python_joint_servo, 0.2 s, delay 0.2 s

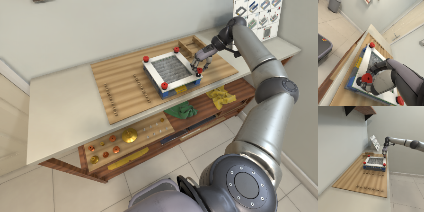R joints 89 72 100 58 -58 -94 -82, 474 -424 987, 0 0 -100, 32 95 0, 22, tips 13 21 104, 20 55 105, 5 56 105, -8 36 47. Torso joints 753. Base. Head -27 56. Camera 115 -35 1415, 51 -25 -83, -45 -89 0
arm.servo_j([1.548, 1.260, 1.750, 1.009, -1.017, -1.638, -1.438])
arm.gripper.move(0.022)
arm.move_thumb(0.013, 0.021, 0.104)
arm.move_index(0.020, 0.055, 0.105)
arm.move_middle(0.005, 0.056, 0.105)
arm.move_ring(-0.008, 0.036, 0.047)
torso.move(0.753)
base.move(0.000, 0.000, 0.000)
head.move(-0.464, 0.970)

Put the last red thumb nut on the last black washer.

arm.servo_j([1.528, 1.267, 1.739, 1.014, -1.006, -1.615, -1.455])
arm.gripper.move(0.007)
arm.move_thumb(0.014, 0.034, 0.101)
arm.move_index(0.019, 0.049, 0.103)
arm.move_middle(0.005, 0.049, 0.103)
arm.move_ring(-0.008, 0.035, 0.047)
